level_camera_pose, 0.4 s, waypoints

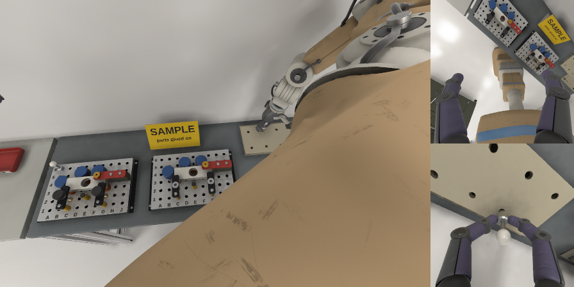R 198 673 462, -9 99 12, -81 0 -59, 14, tips 0 -15 146, 0 16 146. L -345 196 128, 0 100 0, 66 0 75, 126, tips 0 75 146, 0 -74 147. Base. Head -49 60. Camera 723, 0 87 50, 100 0 0
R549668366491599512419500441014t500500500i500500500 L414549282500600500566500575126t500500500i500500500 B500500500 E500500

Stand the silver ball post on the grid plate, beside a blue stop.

R534655360491599513419501441001t500510496i500487494
